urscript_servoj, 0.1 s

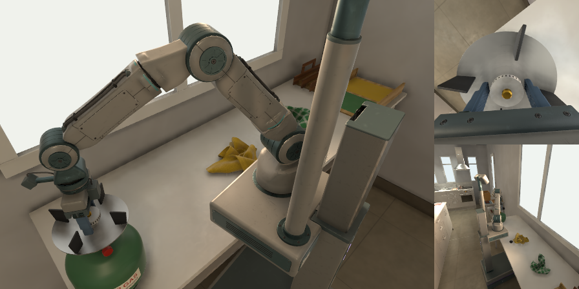R joints -63 33 0 88 0 58 10, 315 500 1053, 1 0 -100, 80 -60 0, 64. Torso joints 580. Base. Camera -226 645 1650, 51 -60 -62, -77 -64 -1
servoj([-1.0961, 0.5844, 0.0056, 1.5345, -0.0065, 1.0156, 0.1741])
rq_move(107)
set_torso([0.580])
set_base([0.000, 0.000, 0.0000])

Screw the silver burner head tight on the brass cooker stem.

servoj([-1.0312, 0.5870, 0.0975, 1.5366, -0.0632, 1.0140, -0.2643])
